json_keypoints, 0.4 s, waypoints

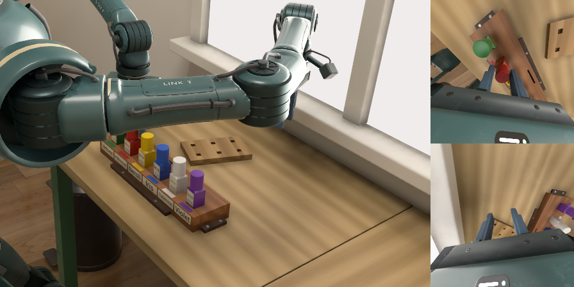R 569 -200 163, -1 0 -100, -92 -39 0, 38. L 342 23 95, -1 0 -100, 70 -71 0, 33. Base. Camera -242 -943 699, 57 67 -49, 79 -61 7
{"right": {"points": [569.6, -200.8, 283.5, 595.6, -189.0, 163.4, 542.4, -211.5, 163.6]}, "left": {"points": [342.7, 23.4, 214.6, 360.5, 4.3, 94.5, 323.3, 42.1, 94.7]}, "base": [0.0, 0.0, 0.000]}

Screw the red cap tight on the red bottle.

{"right": {"points": [569.7, -200.7, 283.5, 595.7, -188.9, 163.4, 542.5, -211.4, 163.6]}, "left": {"points": [343.5, 23.0, 214.6, 368.4, 27.1, 94.4, 316.0, 19.2, 94.9]}, "base": [-0.2, 0.1, 0.000]}
